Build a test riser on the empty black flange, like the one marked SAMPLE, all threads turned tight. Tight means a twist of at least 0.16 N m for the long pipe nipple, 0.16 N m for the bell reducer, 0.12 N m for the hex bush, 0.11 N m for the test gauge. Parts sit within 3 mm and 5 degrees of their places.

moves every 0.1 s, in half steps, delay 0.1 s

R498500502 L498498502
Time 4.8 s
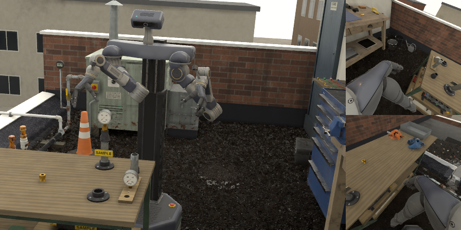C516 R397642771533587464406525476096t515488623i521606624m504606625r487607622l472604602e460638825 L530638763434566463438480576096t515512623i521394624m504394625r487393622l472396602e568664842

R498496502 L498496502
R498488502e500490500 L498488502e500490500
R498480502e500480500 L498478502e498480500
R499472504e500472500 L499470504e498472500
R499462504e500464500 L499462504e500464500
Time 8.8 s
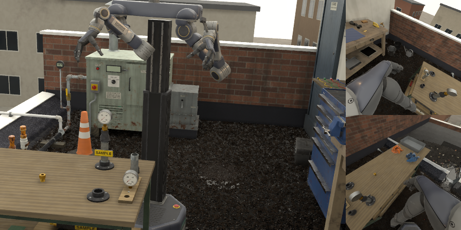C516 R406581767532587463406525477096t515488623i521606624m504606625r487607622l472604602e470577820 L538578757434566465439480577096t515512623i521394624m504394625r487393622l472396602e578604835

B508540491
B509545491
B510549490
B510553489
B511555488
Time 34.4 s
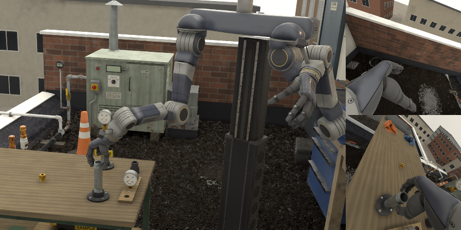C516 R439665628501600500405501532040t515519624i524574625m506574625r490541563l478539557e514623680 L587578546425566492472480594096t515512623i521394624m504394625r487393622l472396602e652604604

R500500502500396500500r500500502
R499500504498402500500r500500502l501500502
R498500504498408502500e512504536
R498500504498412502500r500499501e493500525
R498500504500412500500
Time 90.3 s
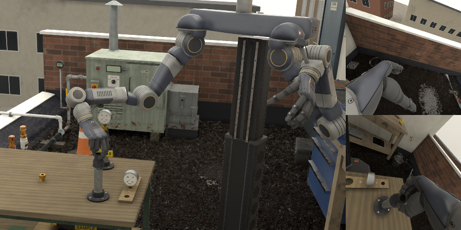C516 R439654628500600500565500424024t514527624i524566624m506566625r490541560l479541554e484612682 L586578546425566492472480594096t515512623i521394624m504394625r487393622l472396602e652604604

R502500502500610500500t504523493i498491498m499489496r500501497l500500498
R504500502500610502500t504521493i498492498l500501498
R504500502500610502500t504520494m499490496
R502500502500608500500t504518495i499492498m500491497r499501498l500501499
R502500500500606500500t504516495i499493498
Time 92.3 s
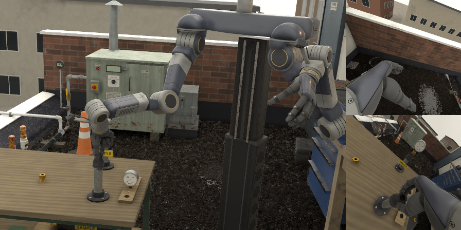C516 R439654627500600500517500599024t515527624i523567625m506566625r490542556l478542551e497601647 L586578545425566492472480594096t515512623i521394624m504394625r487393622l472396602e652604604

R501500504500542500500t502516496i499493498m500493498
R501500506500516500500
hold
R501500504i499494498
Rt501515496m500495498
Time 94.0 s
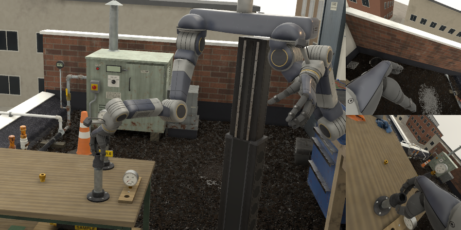C516 R439654628500600500427500568038t515520624i524573625m506573625r490541564l479539557e511618667 L587578546425566492472480594096t515512623i521394624m504394625r487393622l472396602e652603604

R499500504500394500500r500500502l500500502
R499498504500394500500
R500498502500394502500
R500500502500396502500
R498500504500400500500e505504537
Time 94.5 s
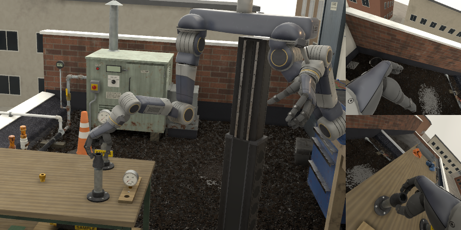C516 R440654628500600500403500474037t515521624i524573625m506573625r490541566l478539559e519625687 L587578546425566492472480594096t515512623i521394624m504394625r487393622l472396602e652603604

R498498504500402500500e487502525
R498500504500400500500e468500516
R498500504498398500500
R497500506498394498500
R498498504500392500500
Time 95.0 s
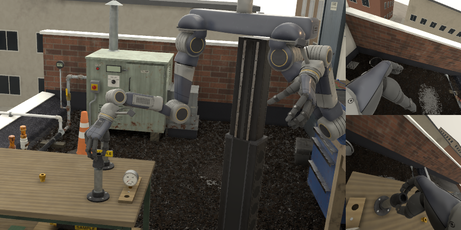C516 R440655628500600500466500406037t515521624i524573625m506573625r490541566l478539559e510624689 L586578546425566492472480594096t515512623i521394624m504394625r487393622l472396602e652603604

R498498504500392500500e406472482
R500500502500392498500
R499498504500392498500
R499498504500392500500
R499498504500394500500
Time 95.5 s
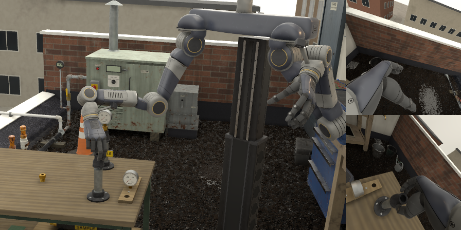C516 R439655628500600500562500422037t515521624i524573625m506573625r490541566l478539559e485613683 L586578546425566492472480594096t515512623i521394624m504394625r487393622l472396602e652604604

R502498502500394500500
R502498502500392500500
R502498502500392500500
R500498502500402500500
R502498502500426500500
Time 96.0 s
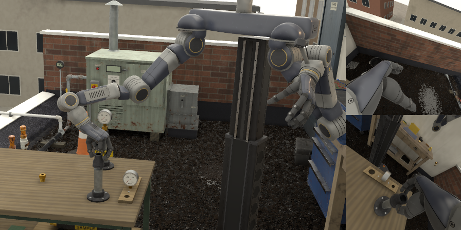C516 R439654628500600500600500509037t515521624i524573625m506573625r490541566l478539559e469594670 L586578546425566492472480594096t515512623i521394624m504394625r487393622l472396602e652604604

R501498504500452500500
R501498504500476500500
hold
hold
hold
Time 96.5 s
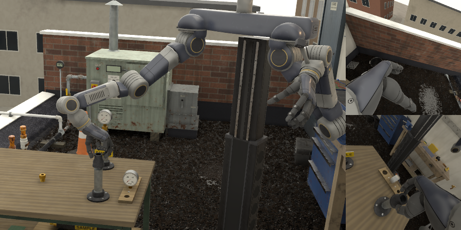C516 R439654628500600500595500532037t515521624i524573625m506573625r490541566l478539559e469591666 L586578546425566492472480594096t515512623i521394624m504394625r487393622l472396602e652604604

Rt500505500i500496500m500495500
hold
Rt500505500m500495500
R502500502498502502500t500504500i500496500m500496500
R502500502498504502500t500499500
R504500502500508500500t501513497i499496499m500494498r500500499l501500499
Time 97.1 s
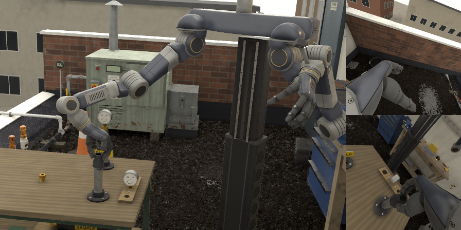C516 R439654628499600500595501531027t515525625i524567625m506568625r490541566l478539559e469592667 L586578546425566492472480594096t515512623i521394624m504394625r487393622l472396602e652604604

R502498502500526498500t502526491i499490497m499488495r500500497l501500497
R502500502500548500500t503532488i499488496m499486494
R502500502500576500500t503528490i499490497m499487495r500500497
R504498502500598500500i498489497r500500497l500500498
R504498502498608500500t502524492i498490497l500500498
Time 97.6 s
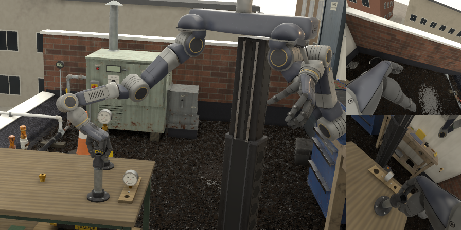C516 R439655628500600500599500485023t515528624i524566625m506566625r491540562l479540556e473601675 L586578546425566492472480594096t515512623i521394624m504394625r487393622l472396602e652604604

R504498502498610500500t502522493i498491498m500489496r499500497l500501498
R504500501500610500500t502519494i499492498m500490496r499500497l500501498
R502500500500608500500t502517495i499494498m501491497l500501498
R502500500500608500500t502515496m501492497r500501497l500501498
R502500500500610500500t502514497i499495499l500501498
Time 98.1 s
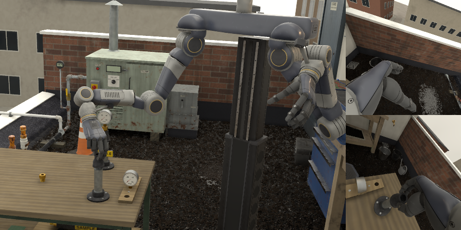C516 R439655628500600500538500407024t514528624i524566625m506567625r490540558l478541553e495619686 L586578546425566492472480594096t515512623i521394624m504394625r487393622l472396602e652603604

R502500502500610500500t502513497
R500500502500608500500t503515496r500501499
R500500502500604500500t503514496r500502499
R500500500500600500500
R500500500500600500500e542504499
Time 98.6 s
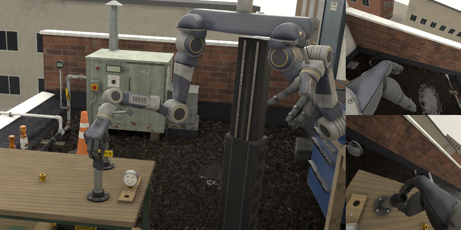C516 R439655628500600500441500419024t515528624i524567625m507567625r490542556l478542551e515625691 L587578545425566492472480594096t515512623i521394624m504394625r487393622l472396602e652603604

R500500502498600500500e531500482
R500500502500600500500
R500500502500602500500t502515496i498493498m499491497e494494455
R500500502500606500500
R499500504500608500500
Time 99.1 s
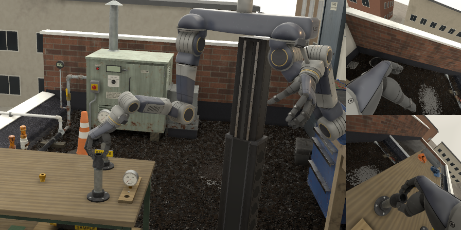C516 R439655628500600499400500501024t516528624i524566625m506567625r490543556l478542551e518623682 L587578545425566492472480594096t515512623i521394624m504394625r487393622l472396602e652603604

R499500504500610500500m500491497
R499500504500610500500
R499500504500610498500
R499500504500610498500t501516495
R499500506500610500500
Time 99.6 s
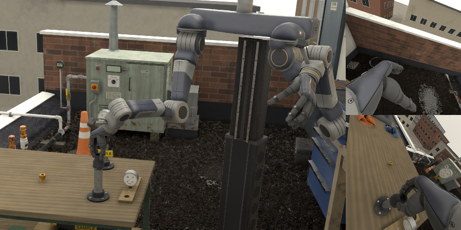C516 R439655628500600499450500587024t516527624i523566625m506567625r490543556l478542551e507612657 L587578545425566492472480594096t515512623i521394624m504394625r487393622l472396602e652604604

R501500506500610500500
R501500504500596498500t501517495
R501500504500572498500t501518495i499493498m500491497
R503500504498544500500
R503498504
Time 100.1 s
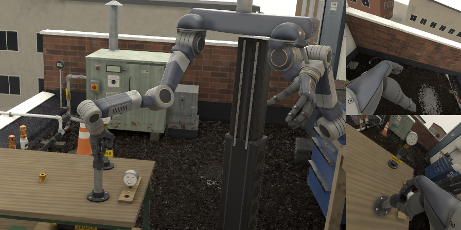C516 R439655628500600500532500595024t515527624i523566625m506566625r490543556l478542551e493597646 L586578545425566492472480594096t515512623i521394624m504394625r487393622l472396602e652604604

R503498504500504500500
hold
hold
Rt501509498i499497499m500496498
R501500504500496500500t500499500i500499500m500499500
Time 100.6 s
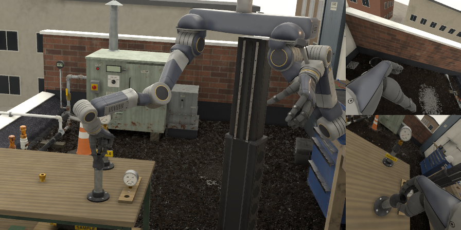C516 R439655628500600500536500593024t515526624i523566625m506566625r490543556l478542551e493596646 L586578545425566492472480594096t515512623i521394624m504394625r487393622l472396602e652604604

R501500504500492500500t500499500i500502500m500501500
R502500502500484502500t500498500i500503500m500503500
R502500502498462502500t500497500i500504500m500504500
R502500502500438500500t499496500i500505500m500506500r500499502l500499501
R500500502500416500500m500504500r500497503l500498504
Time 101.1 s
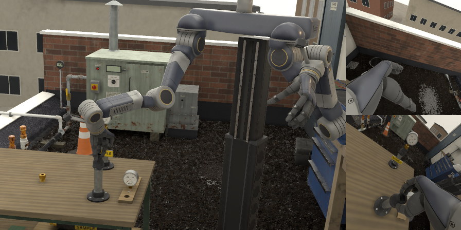C516 R439655628500600500508500600034t515522624i524570625m506571625r490543556l478541551e499602648 L586578545425566492472480594096t515512623i521394624m504394625r487393622l472396602e652604604

R499500504500400500500r500498506l500499503
R501498504500394500500i500501501r500499504l501499505
R502498502500394500500l501499504
R500500502500394502500i500501500r500500502l501499504
R500500502500392502500r500500502
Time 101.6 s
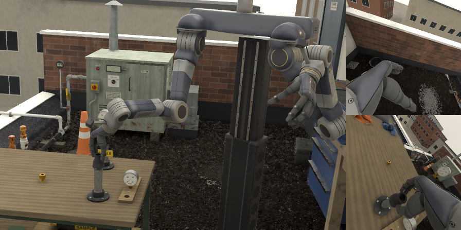C516 R439655628500600499422500562038t515520624i524573626m506573625r490540562l479539558e512619669 L587578546425566492472480594096t515512623i521394624m504394625r487393622l472396602e652603604

R500500502500392500500r500500502
R499500504500394500500r500500502l500500501
R499498504500396500500r500500502
R498498504500398502500r500500502
R498500504500400502500e498504534
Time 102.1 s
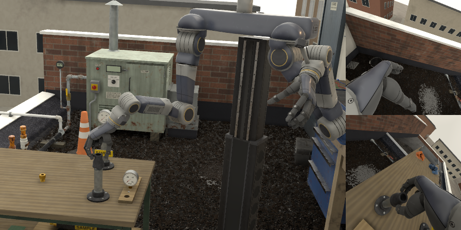C516 R440655628500600500405500467038t515520624i524573625m506573625r490540565l479539560e520625688 L587578546425566492472480594096t515512623i521394624m504394625r487393622l472396602e652603604

R498500504500402500500e479502524
R498500504498402500500e460498511
R498500504498400500500
R497500506500396500500
R498498504500394500500
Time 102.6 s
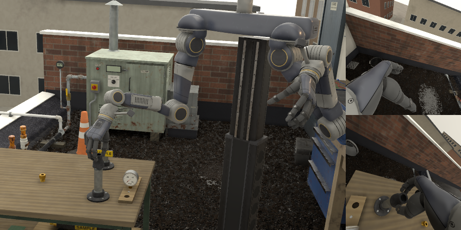C516 R440655628499600500471500404038t515520624i524573625m506573625r490540566l479539560e509624690 L586578546425566492472480594096t515512623i521394624m504394625r487393622l472396602e652604604

R498498504500392500500
R500498502500392500500
R500498502500392498500
R499498504502392500500
R499498504500394500500
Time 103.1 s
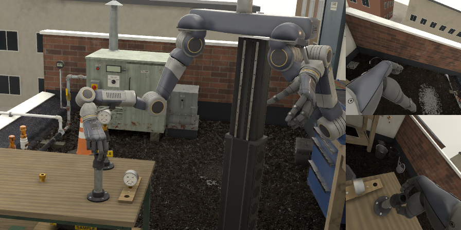C516 R439655628499600500567500426038t515520624i524573625m506573625r490540566l479539560e484612682 L586578546425566492472480594096t515512623i521394624m504394625r487393622l472396602e652604604

R502498502500394500500
R502498502500394500500
R502498502500394500500
R502498502500408500500
R502498502500430500500
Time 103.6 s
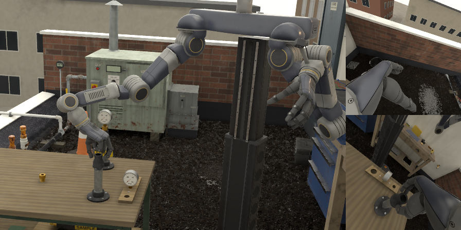C516 R439655628500600500599500513038t515520624i524573625m506573625r490540566l479539560e469594669 L586578546425566492472480594096t515512623i521394624m504394625r487393622l472396602e652604604

R502498502500458500500
hold
R501500504
hold
Rt500501500
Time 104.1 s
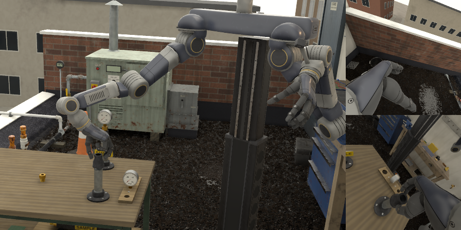C516 R439655628500600500595500531038t515520624i524573625m506573625r490540566l479539560e469591666 L586578546425566492472480594096t515512623i521394624m504394625r487393622l472396602e652604604

Rt500505500i500496500m500495500
hold
Rt500505500i500496500m500495500
Rt500504500i500496500m500496500
R502498502500502500500t500499500i500496500
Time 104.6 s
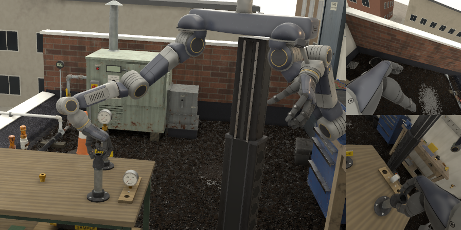C516 R439655628500600500595500531028t515525625i524569625m506568625r490540566l479539560e469591666 L586578546425566492472480594096t515512623i521394624m504394625r487393622l472396602e652604604

R502498502500504500500t500501500i500501501m500499500
R502500502500518500500t501516496i499495499m500493497r500500499l500500499
R502500502498538502500t503529490i498489496m499487494r500500497l501500497
R502500502498566500500t503530489i499487496m499485494
R504498502498592500500t503527491r500500497l501501497
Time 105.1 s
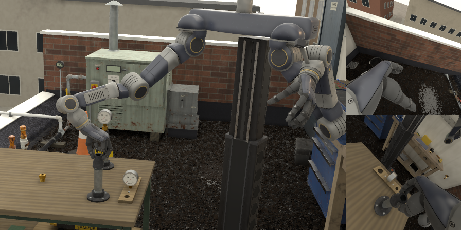C516 R439655628500600500600500502024t515528624i523566625m506567625r490540563l479539557e470596671 L586578546425566492472480594096t515512623i521394624m504394625r487393622l472396602e652604604

R504498502500604500500t502525492i499489497r500500497l501501497
R504498502500608500500t502523492i498490497m500487495
R502498502500610500500t503520494i498493498m500490497r500500497l500500498e568566549
R502498502500610500500t503517495i498494498m500491497l500500498
R502498500498608500500t503515496i499495498m500492497r500501497l500500498
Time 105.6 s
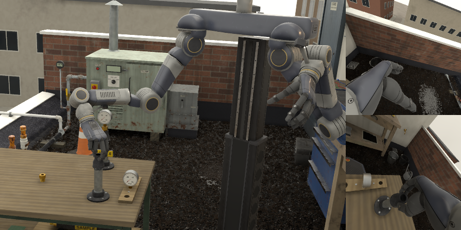C516 R439655628499600500554501416024t514528624i524566625m506567625r490540559l479540554e487615684 L586578546425566492472480594096t515512623i521394624m504394625r487393622l472396602e652603604

R502498502498608500500t503513497i499495499l500501498
R502498502500610500500t502512497i499495499
R502498502500610500500t502513497m500491497r499501498l500501499
R502498500498606500500
R500498500498602500500
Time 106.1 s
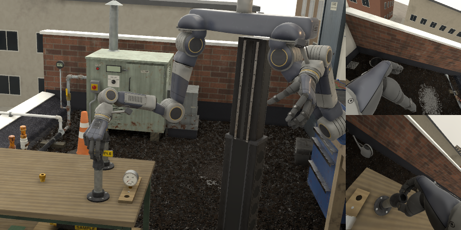C516 R439655628500600500456500410025t515528624i524567625m507568625r490542556l479541551e512624691 L586578545425566492472480594096t515512623i521394624m504394625r487393622l472396602e652603604

R500498500500598500500e546506500
R500498502500596500500e532502486
R500498502500596500500e517498476
R500500502500600500500
R500500502500604500500
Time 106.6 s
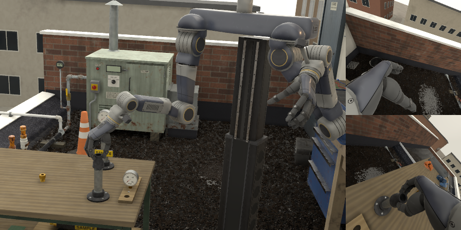C516 R439655628500600500402500481025t515527624i524567625m507567625r490542556l478541551e519624687 L586578545425566492472480594096t515512623i521394624m504394625r487393622l472396602e652603604

R500500502500606500500
R499498504500610500500e471478414
R499498504500610500500t502512497r500501499l500501499
R499500504500610500500
R499498504500610500500i499495499
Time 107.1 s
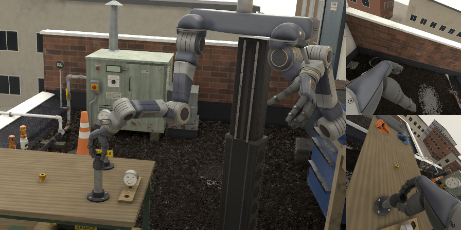C516 R439655628500600500433500574025t515527624i524566625m507567625r490542556l478542551e511617665 L586578545425566492472480594096t515512623i521394624m504394625r487393622l472396602e652604604

R499498504500610500500m499493498r500501500
R499500504498610500500
R499498504498604500500
R501498504500584498500
R501498504500558500500t502512497i499496499
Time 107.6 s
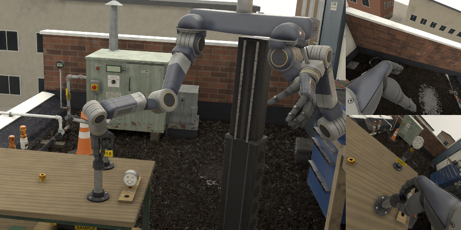C516 R439655628500600500523500597025t515527624i524567625m506566625r490543556l478542550e495599647 L586578545425566492472480594096t515512623i521394624m504394625r487393622l472396602e652604604

R501498504500530500500
R501498504500510500500t501511497
Rm500494498
R501498504
Rt501509498i500497499m500496498
Rt500503500i500499500m500498500
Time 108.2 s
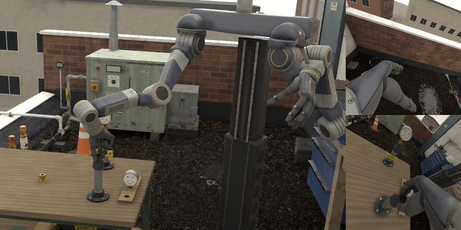C516 R439655628500600500536500593025t515526624i524566625m506566625r490543556l478542550e492597646 L586578545425566492472480594096t515512623i521394624m504394625r487393622l472396602e652604604

R501498504498498500500t500499500i500501500m500501500
R501498504498494500500t500498500i500503500m500502500
R502498502500484500500t500497500i500504500m500504500
R502500502500462500500t500497500i500505500m500505500
R499500504500440500500t500496500m500505500r500498504l500498504
R499500504500418502500t500498500r500499504l501497504
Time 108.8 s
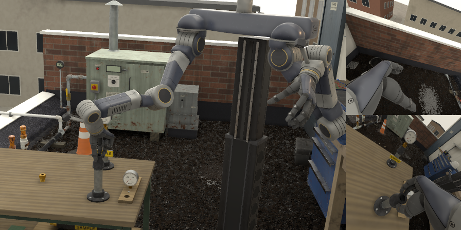C516 R439655628500600500515500599034t515522625i524571625m506571626r490543556l478542551e498603649 L586578546425566492472480594096t515512623i521394624m504394625r487393622l472396602e652604604

R502500502500400502500i500501500r500498507l500499504
R502498502502394500500r500500504l500500502
R500498502502394500500r500500504l500500502
R500500502500392500500r500500502
R499500504500392500500r500500502l500500502
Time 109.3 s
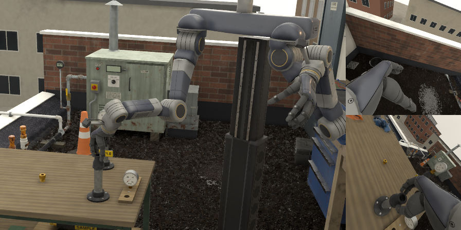C516 R439655628500600500429500570038t515520625i524573625m506573626r490541563l478540556e512619669 L587578546425566492472480594096t515512623i521394624m504394625r487393622l472396602e652604604

R499500504500394500500
R500500502500394500500r500499501l500500502
R500498502500396500500r500499501
R499498504500398502500r500499501l501500501
R498500504498400502500l501500501e500504534
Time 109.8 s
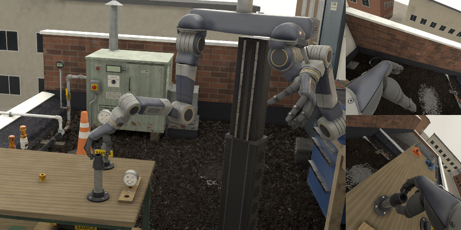C516 R440655628500600501403500477038t515520625i524573625m506573626r490540565l478540558e520625688 L587578546425566492472480594096t515512623i521394624m504394625r487393622l472396602e652603604

R498500504498402500500e479500522
R498500504500402500500l500499501e461496509
R498500504500400500500
R497500506500396498500
R498498504500394498500
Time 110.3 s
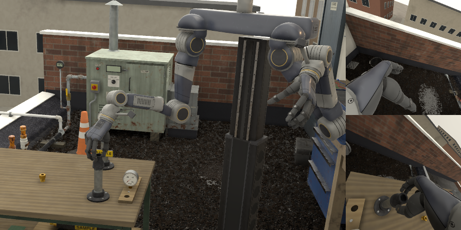C516 R440656628499600501462500408038t515520625i524573625m506573626r490540566l478539560e509623689 L586578546425566492472480594096t515512623i521394624m504394625r487393622l472396602e652603604

R498498504500392500500
R498498504500392500500
R499498504500392500500
R499498504500394500500
R500498502500394500500
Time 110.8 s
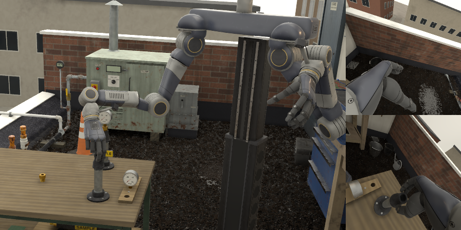C516 R439656628499600500559501419038t515520625i524573625m506573626r490540566l478539560e484612682 L586578546425566492472480594096t515512623i521394624m504394625r487393622l472396602e652604604

R502498500500392500500
R502498502500392500500
R502498502500394500500
R502498502500410500500
R502498502500432500500
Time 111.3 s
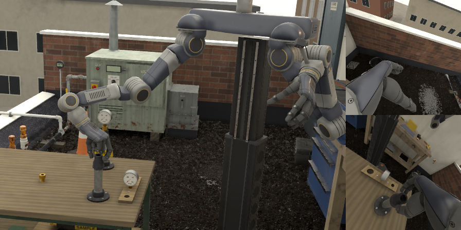C516 R439655628500600500600500506038t515520625i524573625m506573626r490540566l478539560e469594669 L586578546425566492472480594096t515512623i521394624m504394625r487393622l472396602e652604604

R501498504500458500500
hold
hold
R502500502500500500500
hold
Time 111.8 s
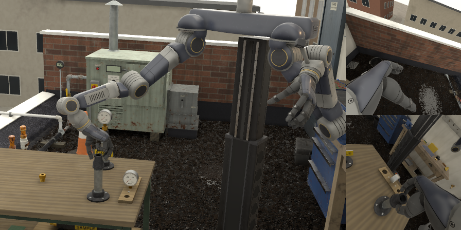C516 R439655628500600500595500531038t515520625i524573625m506573626r490540566l478539560e469591666 L586578546425566492472480594096t515512623i521394624m504394625r487393622l472396602e652604604

Rt500502500m500499500
Rt500510500i500492500m500490500
Rt500506499i500498500m500497499
Rt501519495i499491498m500491497r500501498l501501498
R501498504500502500500t503531488i498487496m500488494r500500497
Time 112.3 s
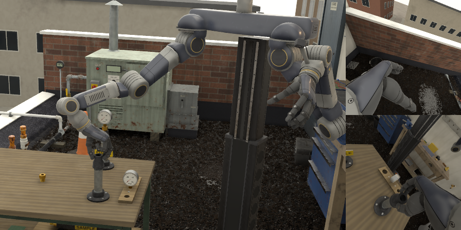C516 R439655628500600500595500531028t515525625i524569625m506568625r490540566l478539560e469591665 L586578546425566492472480594096t515512623i521394624m504394625r487393622l472396602e652604604

Rt504538483i498483495m500483493r500500497l501500497
R503498504500504500500r500500497l500500498
R506498503500518500500t504537483i498482494m499482492r500500497l500500498
R505498505500538500500r500500497l501500498
R506498503500564500500r500500497l501501498
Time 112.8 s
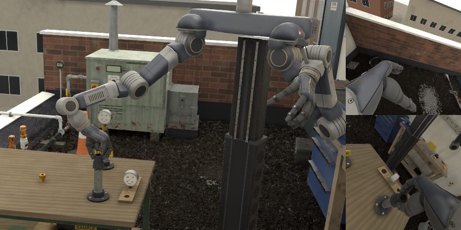C516 R439656628500600500598500521023t515529624i524566625m506567624r490540561l479540556e469593668 L586578546425566492472480594096t515512623i521394624m504394625r487393622l472396602e652604604

R504498502498590500500l500501498
R504498502498604500500r500501497l500500498e538568563
R504498501498608500500l500500498
R504498501500608500500t505533486i498485496m500483494l500501498
R502498500500606500500t505537484i498483495m500482493r499501499
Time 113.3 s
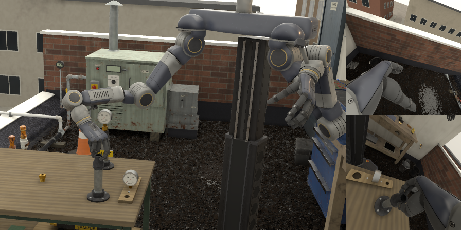C516 R439656628500600500579500438023t515529624i524566625m506567624r491541557l479540552e482611682 L586578546425566492472480594096t515512623i521394624m504394625r487393622l472396602e652604604

R502498500498606500500r499501499l500501499
R502498500498608500500t505536484
R502498500500608500500t505534485i497485495m498482493r500501499
R502498500500606500500t505530488i497487496m498485494r500502499
R500498500500604502500t505532486i497486495m498483493
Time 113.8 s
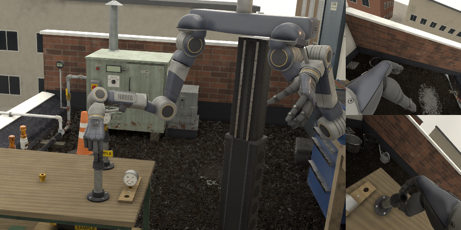C516 R439656628500600500489500401023t515529624i524566625m507568625r490542556l478542551e507623689 L586578546425566492472480594096t515512623i521394624m504394625r487393622l472396602e652603604

R500498500500602500500t505528489i498487496m499486494
R500498502498600500500t503522493i499490497m500489496e552506505
R498498502498598500500t503526490i499488496m500487495e537502491
R500498502500598500500t504532487i498485495m500484494e521500478
R500498502500600500500t504535485i498484495m500483493
